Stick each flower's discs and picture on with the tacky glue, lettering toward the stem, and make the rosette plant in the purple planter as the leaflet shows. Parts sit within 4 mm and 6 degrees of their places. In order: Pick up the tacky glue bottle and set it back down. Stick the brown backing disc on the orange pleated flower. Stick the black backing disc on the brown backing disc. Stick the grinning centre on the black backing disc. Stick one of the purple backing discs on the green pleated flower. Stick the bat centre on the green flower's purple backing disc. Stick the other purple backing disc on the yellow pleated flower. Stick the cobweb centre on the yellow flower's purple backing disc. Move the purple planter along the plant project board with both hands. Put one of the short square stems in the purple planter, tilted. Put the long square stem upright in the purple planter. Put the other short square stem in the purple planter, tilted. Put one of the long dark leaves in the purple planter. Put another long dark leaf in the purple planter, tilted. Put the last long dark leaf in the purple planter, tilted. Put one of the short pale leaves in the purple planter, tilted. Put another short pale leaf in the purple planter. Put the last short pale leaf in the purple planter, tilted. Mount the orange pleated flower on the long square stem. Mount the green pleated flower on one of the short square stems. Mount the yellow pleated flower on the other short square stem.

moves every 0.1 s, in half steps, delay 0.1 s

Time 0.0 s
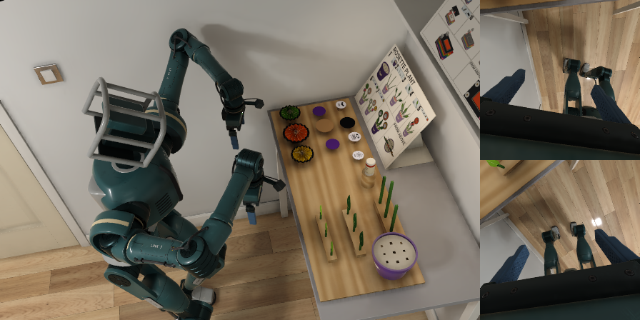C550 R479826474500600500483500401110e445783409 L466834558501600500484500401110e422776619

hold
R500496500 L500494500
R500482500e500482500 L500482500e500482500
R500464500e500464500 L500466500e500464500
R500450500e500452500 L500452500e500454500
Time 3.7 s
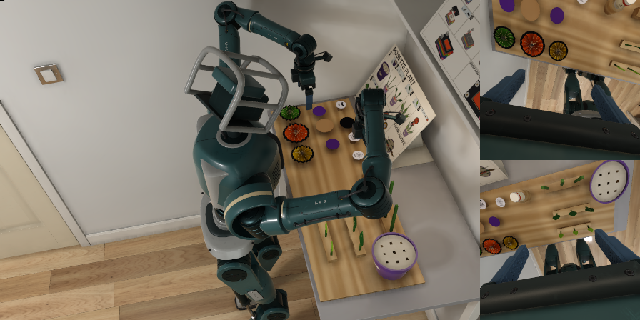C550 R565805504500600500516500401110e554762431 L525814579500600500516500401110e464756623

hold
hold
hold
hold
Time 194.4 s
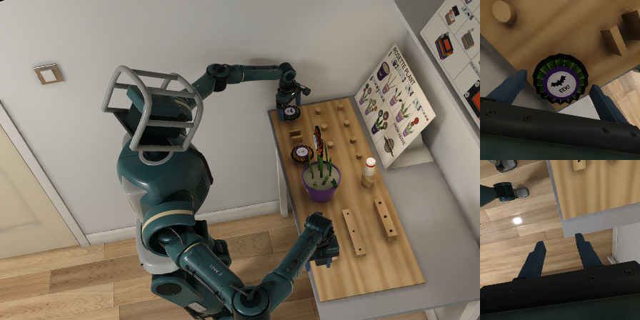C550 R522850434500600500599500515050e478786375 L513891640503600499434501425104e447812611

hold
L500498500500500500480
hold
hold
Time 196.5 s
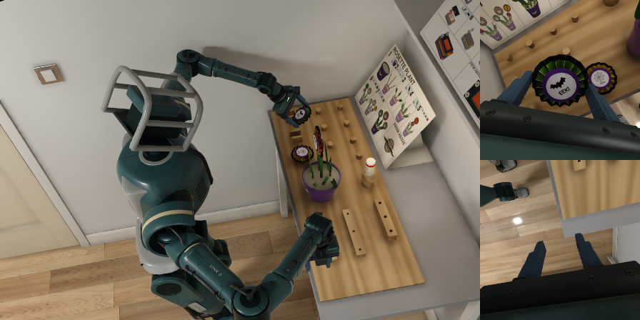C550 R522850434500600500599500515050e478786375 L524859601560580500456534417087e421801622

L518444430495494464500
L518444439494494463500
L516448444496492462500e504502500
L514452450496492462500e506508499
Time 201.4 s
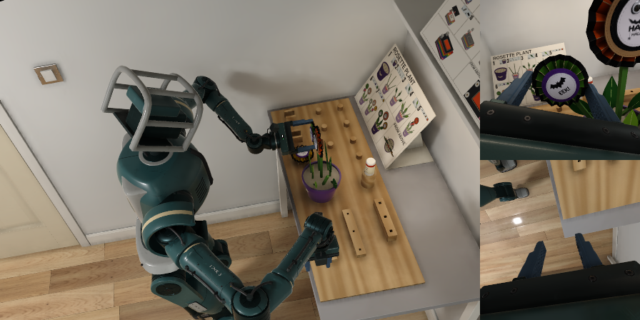C550 R522850434500600500599500515050e478786375 L533845564599495510511540409087e431826613

L500504500501500502517
hold
hold
hold
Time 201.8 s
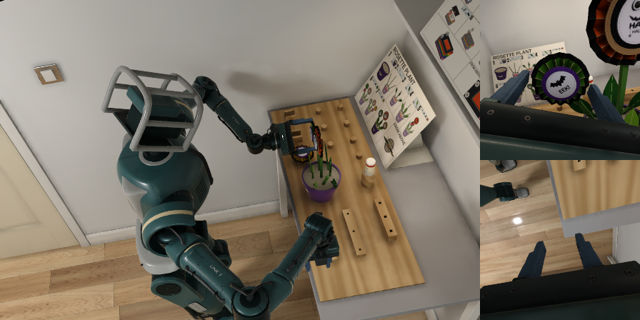C550 R522850434500600500599500515050e478786375 L533846564599496510511541409102e431826613

L486498498
L460496496499500498500
L451502496498502505500
L465508502501506520500
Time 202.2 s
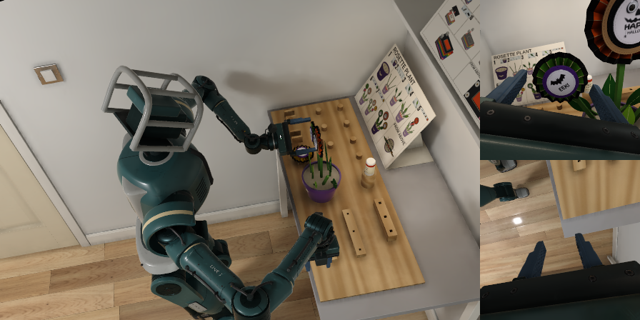C550 R523850434500600500599500515050e478786375 L530845564599496510511540409104e429826614

L483516507500510531500
L494520510501510536500
L498524510499512537500
L501528511500512538500
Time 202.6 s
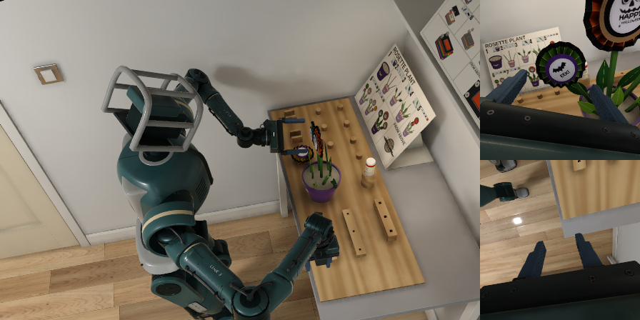C550 R522850434500600500599500515050e478786375 L525848565599514505498541409104e424819618

L501530511500512538500
L501530511501512536500e503460510
L499530512501514536500e504464507
L497530513499514537500e506470503
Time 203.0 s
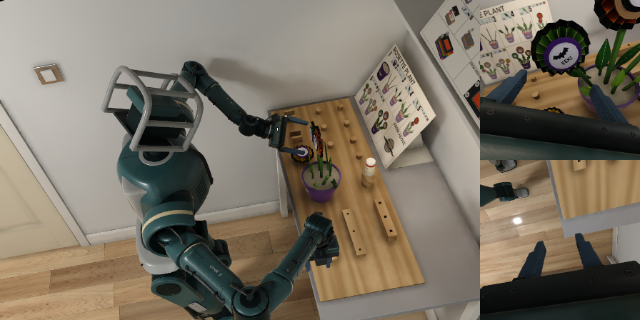C550 R522850434500600500599500515050e478786375 L525854568592540497480538410104e423811620

L497532513500512538500e511472503
L498532514500512538500
L496536513499514537500
L495538516499516537500
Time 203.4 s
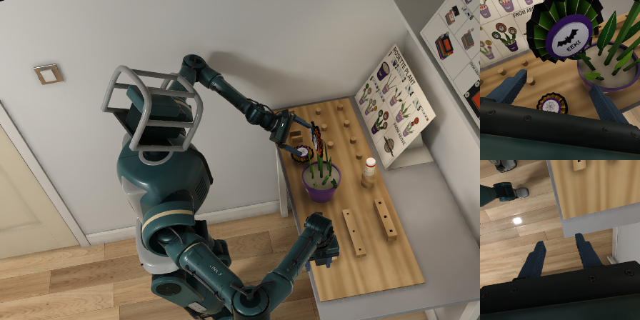C550 R522850434500600500599500515050e478785375 L525861570577563489463531412104e425805621

L495538521499516537500
L495538521499516537500
L495542525499516537500
L496544527498516535500
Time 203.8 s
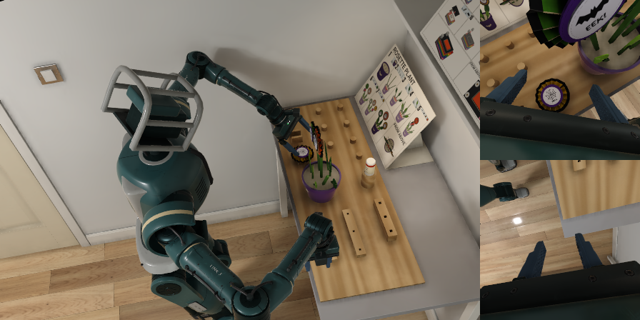C550 R522850434500600500599500515050e478785375 L524869575557580481447518417104e430802620

L496542527496516531500
L497538520497512524500
L497528511498508514500
L498514505499504507500
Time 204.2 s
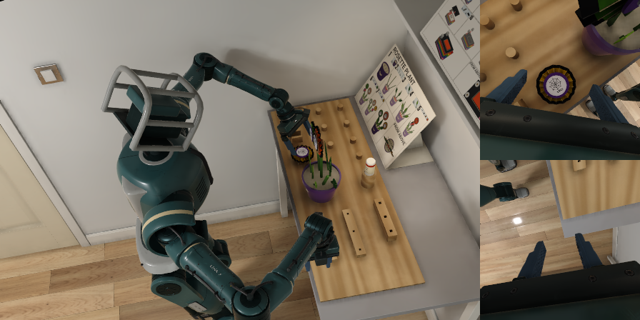C550 R522850434500600500599500515050e478785375 L523877580536590474436503423104e436803618

hold
hold
hold
L500518500501500502500
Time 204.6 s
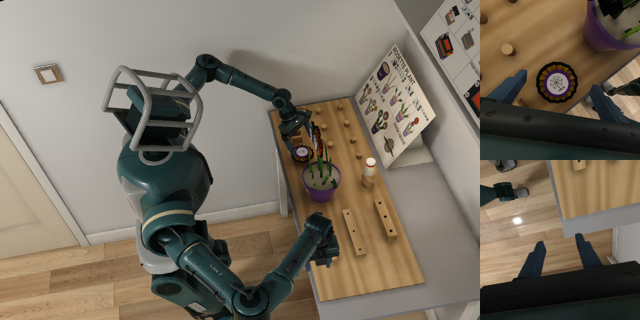C550 R522850434500600500599500515050e478785375 L523879581532591473435501424104e438804617

L500538500504500503500
L500554500505500504500
L500554500
L498548501
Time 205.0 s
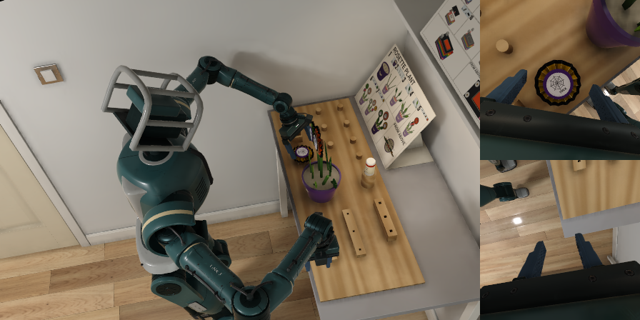C550 R522850434500600500599500515050e478785375 L523885581531592475435501424104e440806616

L501536502e514508493
L501520502e507502496
hold
hold
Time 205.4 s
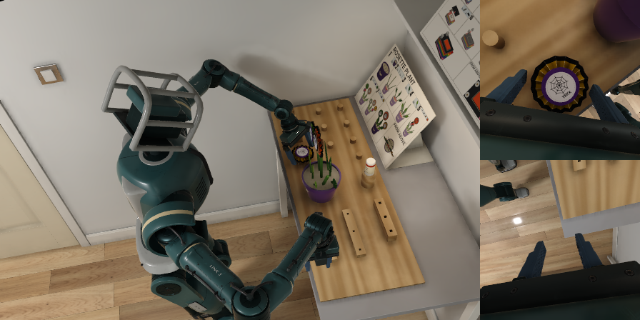C550 R522850434500600500599500515050e478786375 L523893581530592475435501424104e442809614

hold
L500498500500500500480
hold
hold
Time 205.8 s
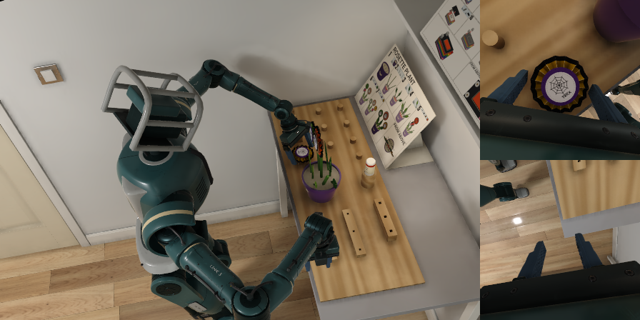C550 R522850434500600500599500515050e478786375 L523893581530592475435501424097e442809614

hold
hold
hold
L500488500
L499468498502502499496
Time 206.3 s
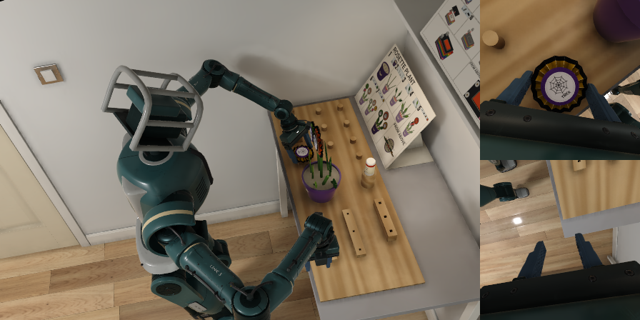C550 R522850434500600500599500515050e478786375 L523893581530592475435501424087e442809614

L493452490504504491500
L480450474508508480500
L471454457512510471500
L467454441512512467500
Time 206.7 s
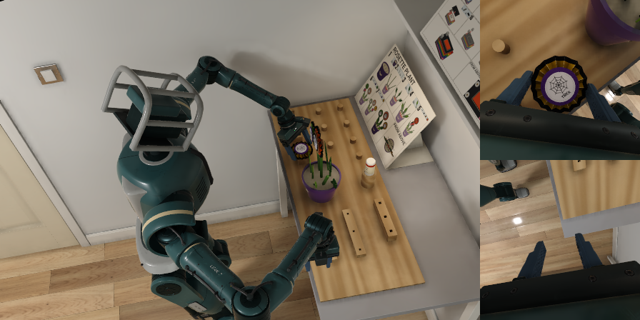C550 R522850434500600500599500515050e478786375 L521885579536591477433508426087e438805617

L470452430512512467500
L477450424513514464500
L485448420513514464500
L493448420511512465500
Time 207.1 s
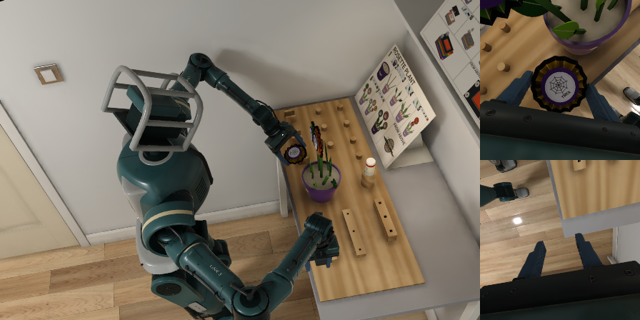C550 R522850434500600500599500515050e478786375 L515875565555581481431532434087e430804620

L500446417513512464500
L507446418513512464500e536524483
L514444414512512462500e548524480
L522444416510512463500
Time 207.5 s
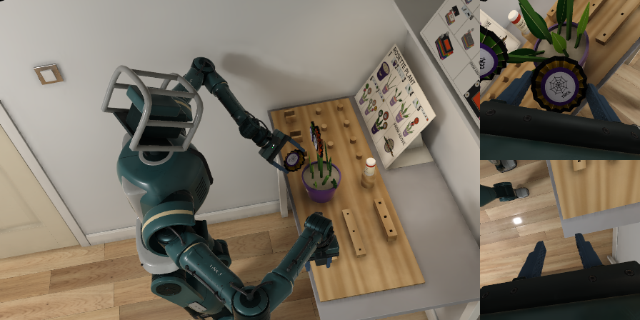C550 R522850434500600500599500515050e478786375 L514864548572567482437554444087e434809618

L527444416510512463500
L534442417512510462500
L538444422512510462500
L543444426513510464500e563522452
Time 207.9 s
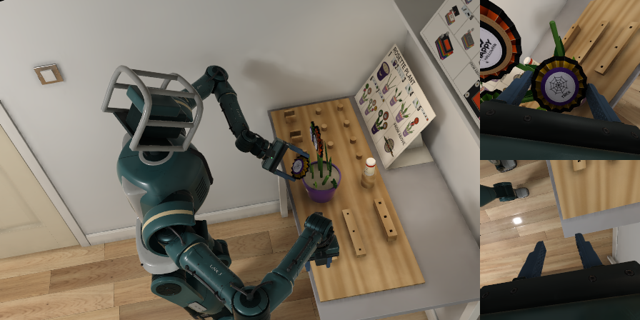C550 R522850434500600500599500515050e478786375 L520852530586547480449573454087e446815610

L544448432511510465500e556514455
L545450439510510463500e548512457
L543458448512510462500e537512463
L541462458512510462500e529512465
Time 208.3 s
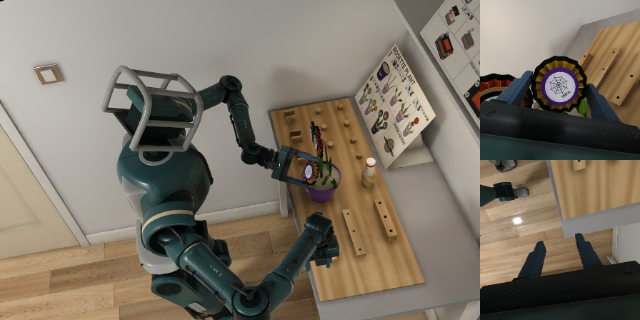C550 R522850434500600500599500515050e478786375 L529841516594525477467587464087e458819601

L537468467512508462500e520512474
L533472476513508464500
L526480484510506468500
L519486493509504473500
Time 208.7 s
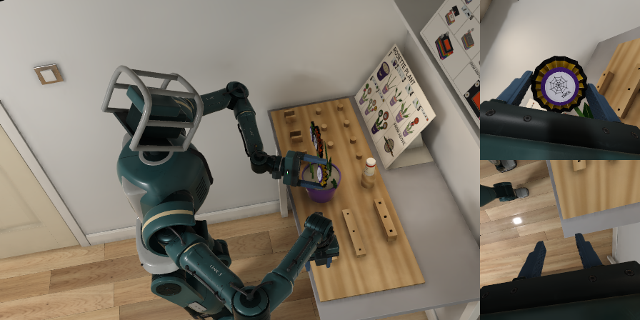C550 R522850434500600500599500515050e478786375 L537834508596502472490596474087e463821595

L510492497505504484500
L504496500503502492500
hold
hold
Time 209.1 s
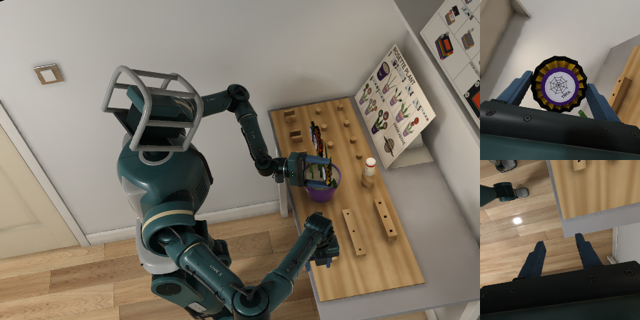C550 R522850434500600500599500515050e478786375 L540832507595490469503598478087e463823594

hold
L500502500
L499506503498498501500
L500510504
L501510506
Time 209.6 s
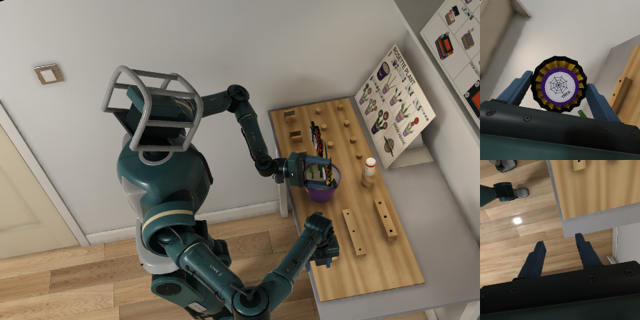C550 R522850434500600500599500515050e478786375 L539832507595490469503597478087e463823593

L499510507
L498512505
L498512505
L500512504
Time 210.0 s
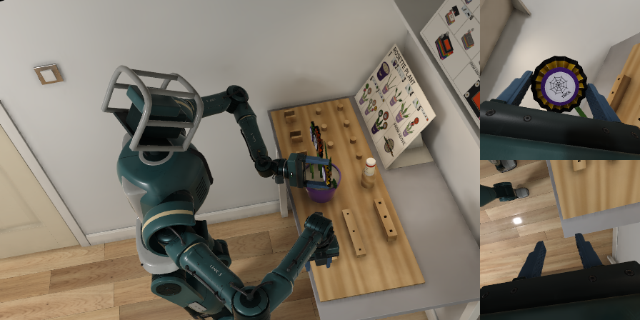C550 R522850434500600500599500515050e478786375 L539835509595490470503597477087e462824594

L501510506
L501510506
L498510505
L498510505
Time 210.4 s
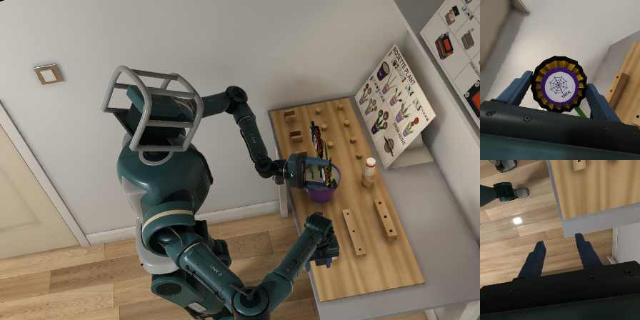C550 R522850434500600500599500515050e478786375 L539837510595490470503597477087e461825594

L498510505
L501510506
L501512506e499498503
L500510504
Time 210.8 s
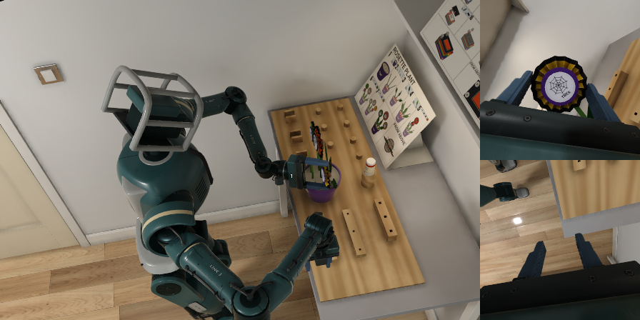C550 R522850434500600500599500515050e478786375 L539839511595490470503597477087e460826595

L500510504
L498512505
L499512507
L500510504
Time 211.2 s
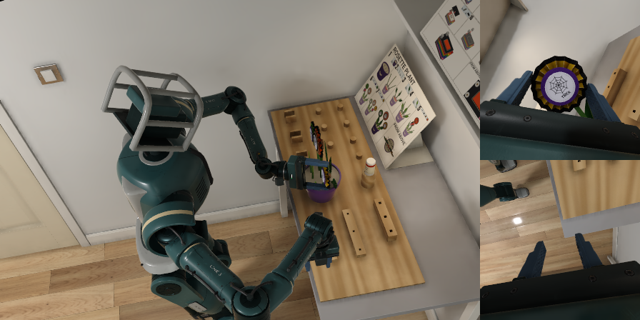C550 R522850434500600500599500515050e478786375 L539841512595490470503597477087e459826595

L500510504
L500510504
L498510505
L498510505
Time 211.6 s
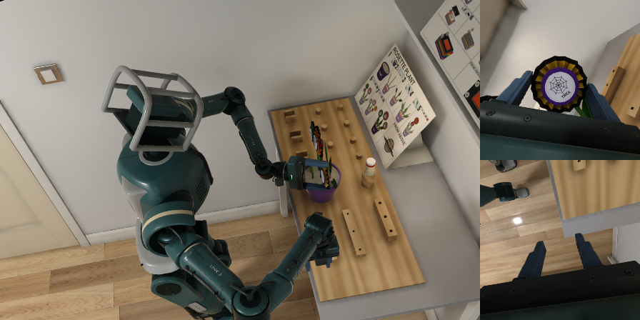C550 R522850434500600500599500515050e478786375 L539843513595490470503597477087e459827595

L500510504
hold
hold
hold
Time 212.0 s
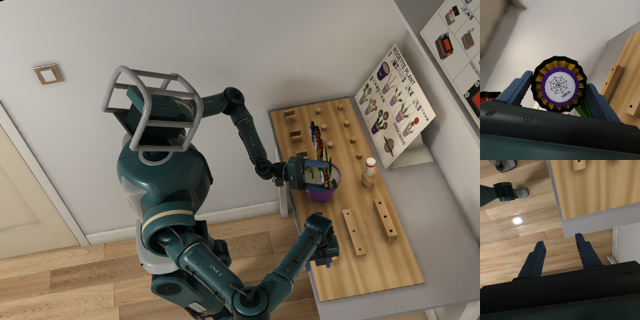C550 R522850434500600500599500515050e478786375 L539845514595490470503597478087e458828596

L500502500500500500517
hold
hold
L500498500
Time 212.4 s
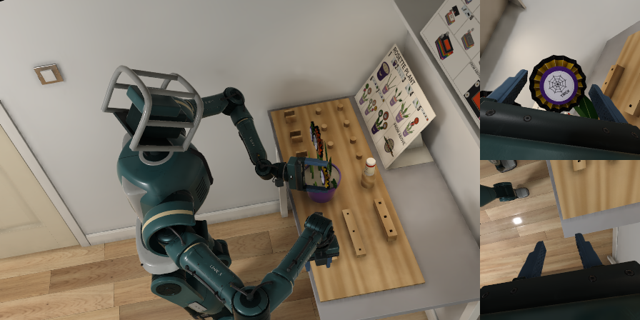C550 R522850434500600500599500515050e478786375 L539845514595490470503597478104e458828596

L488498499
L469498496
L447496494e488502511
L432488490e484502513
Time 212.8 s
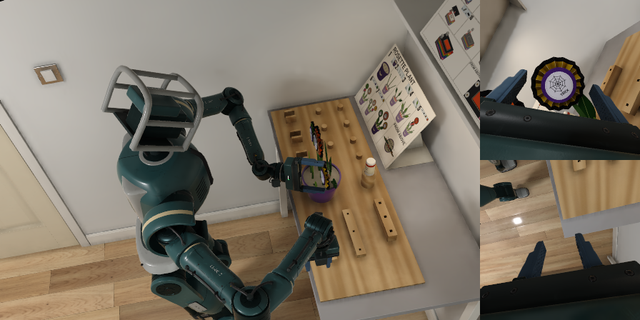C550 R522850434500600500599500515050e478786375 L535845513595490470503597478104e457828596

L421482487e481506512
L415480483e480510510
L423482486
L440486488500500500500
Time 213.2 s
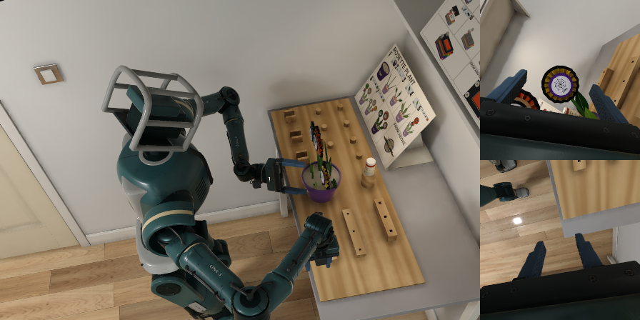C550 R522850434500600500599500515050e478786375 L518841511595490470503597478104e453829599

L463492494
L485496497
L497498499
L502498499500500500500
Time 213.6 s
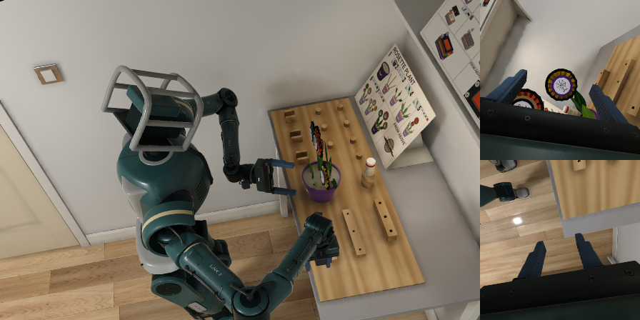C550 R522850434500600500599500515050e478786375 L511840509595490470503597478104e451831599

hold
L500500500
hold
hold
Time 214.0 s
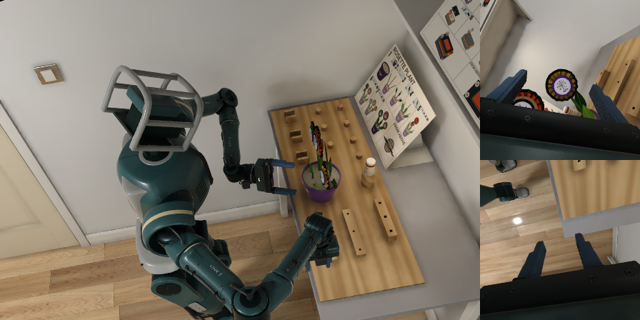C550 R522850434500600500599500515050e478786375 L512840509595490470503597478104e451831599

hold
hold
hold
hold
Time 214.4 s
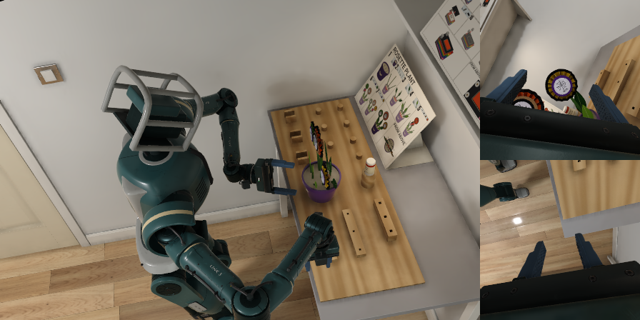C550 R522850434500600500599500515050e478786375 L512840509595490470503597478104e451831599

done
